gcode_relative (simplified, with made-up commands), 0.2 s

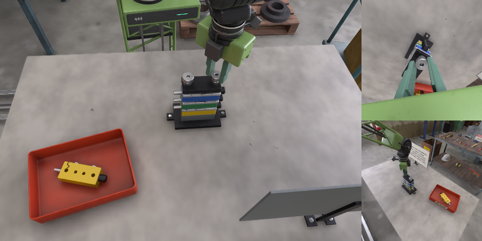R 815 76 170, 0 0 -100, 78 62 0, 27. Base. Camera 1205 -108 638, -52 13 -85, 21 98 3

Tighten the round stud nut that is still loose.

G91 G1 X0.0 Y0.0 Z0.0 A0.0 B0.0 C-17.6 S23.5
